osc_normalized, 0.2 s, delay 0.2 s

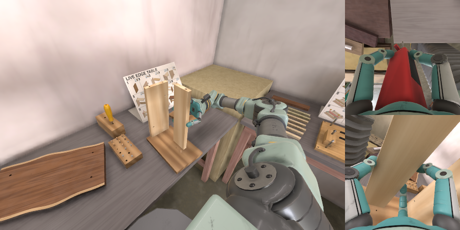R 409 -409 1080, 9 100 1, 100 -9 1, 76, tips 0 -62 146, 29 22 145, -33 22 145. L 385 429 1190, 1 0 -100, 50 -87 0, 39, tips 0 25 145, 22 -16 146, -29 -12 145. Base. Head -44 38. Camera 87 -61 1455, 57 -55 -61, -69 -72 0

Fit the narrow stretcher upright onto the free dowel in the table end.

[0.005, 0.005, -0.046, -0.011, 0.009, 0.014, 0.14, 0.000, 0.000, 0.000, 0.000, 0.000, 0.000, 0.000, 0.000, 0.000, 0.000, 0.000, 0.000, 0.000, 0.000, 0.000, 0.66, 0.000, 0.000, 0.000, 0.000, 0.000, 0.000, 0.000, 0.000, 0.000, 0.000, 0.000, 0.000, 0.000, 0.000]
